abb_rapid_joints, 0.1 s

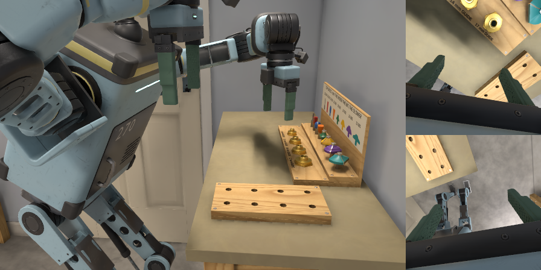R joints 152 59 -80 119 -54 113 -111, 349 -275 298, 0 -1 -100, 0 -100 1, 110. L joints 128 25 -82 97 100 -101 108, 489 86 167, 0 0 -100, 57 -82 0, 93. Torso joints 387. Base. Camera 509 -751 396, -25 91 -33, 97 25 -4
T_ROB_R: MoveAbsJ [151.8,59.3,-80.2,119.4,-54.2,113.3,-110.9], vmax, fine, tool0;
T_ROB_R: g_MoveTo 110.0;
T_ROB_L: MoveAbsJ [127.8,25.1,-81.9,97.4,100.1,-100.8,108.4], vmax, fine, tool0;
T_ROB_L: g_MoveTo 92.6;
Set_torso [386.9];
Set_base [0.0,0.0,0.0];

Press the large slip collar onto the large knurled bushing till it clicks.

T_ROB_R: MoveAbsJ [151.6,59.3,-80.3,119.5,-54.4,113.1,-111.0], vmax, fine, tool0;
T_ROB_L: MoveAbsJ [129.1,26.1,-81.0,104.2,103.3,-101.0,113.5], vmax, fine, tool0;
T_ROB_L: g_MoveTo 110.0;
Set_torso [389.1];
